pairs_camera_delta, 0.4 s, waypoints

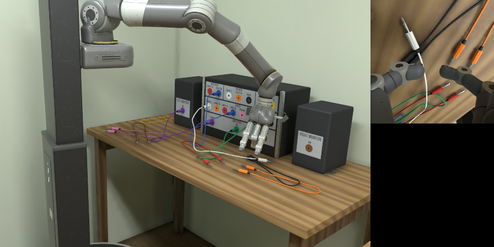R 287 94 1655, -15 96 22, -39 15 -91, 22, tips 0 -24 158, 30 122 159, 0 22 160, -30 125 157. Camera 599, 3 -96 -27

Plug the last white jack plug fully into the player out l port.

position x=+19 y=+27 z=+18 rotation rx=-1.7 ry=-7.6 rz=-7.9 grip=+1 thumb thumb_x=+0 thumb_y=-1 thumb_z=+0 index index_x=+0 index_y=+3 index_z=-3 middle middle_x=+0 middle_y=+0 middle_z=+0 ring ring_x=+0 ring_y=-1 ring_z=+1
